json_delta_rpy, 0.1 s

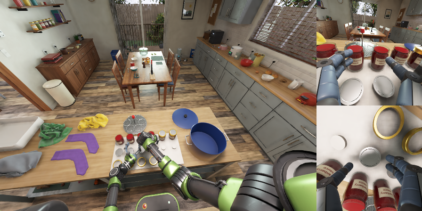R 504 -3 934, 0 0 -100, -52 86 0, 76, tips 0 -47 145, 12 46 147, -12 46 147. L 516 154 979, 98 -12 -13, -12 -99 1, 77, tips 0 48 145, 12 -46 147, -12 -46 147. Base. Camera 114 -3 1834, 70 -8 -71, -11 -99 0

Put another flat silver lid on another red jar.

{"right": {"position": {"x": -0.1, "y": -0.7, "z": 0.1}}, "left": {"position": {"x": -0.1, "y": -0.8, "z": 0.2}}}
